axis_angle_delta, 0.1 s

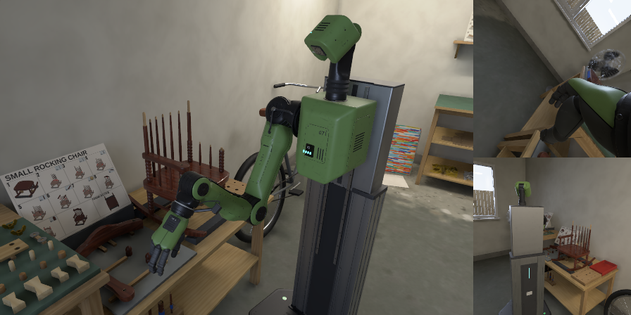R 572 -144 227, 9 -22 -97, 93 38 0, 57, tips 15 11 124, 23 82 125, 6 83 125, -10 40 66. Base. Camera 929 481 838, -64 -66 -39, -72 69 3

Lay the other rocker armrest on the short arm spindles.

position: -0.1 0.0 0.1; rotation: 0.55 -0.72 0.42 0.2; gripper: 5.7; thumb: 0.0 0.0 0.0; index: 0.0 0.0 0.0; middle: 0.0 0.0 0.0; ring: 0.0 0.1 0.0
base: 1.3 0.0 -0.2
